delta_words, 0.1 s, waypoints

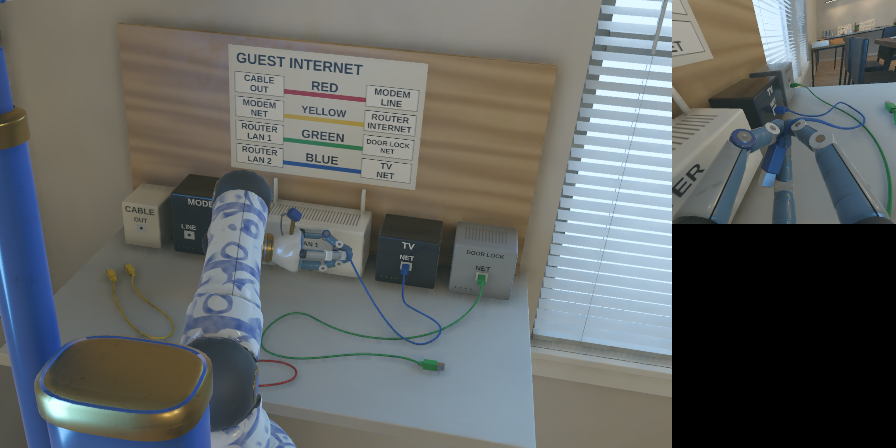R 50 749 1282, 99 10 10, 1 63 -77, 0, tips 0 -6 148, 5 3 149, -6 3 149. Base. Camera 848, 2 47 88, 100 -4 0

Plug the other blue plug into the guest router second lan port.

R left 3 near 3 tipaway 1 tipleft 4 open 16t500517491i479488485m521488485 B500500500
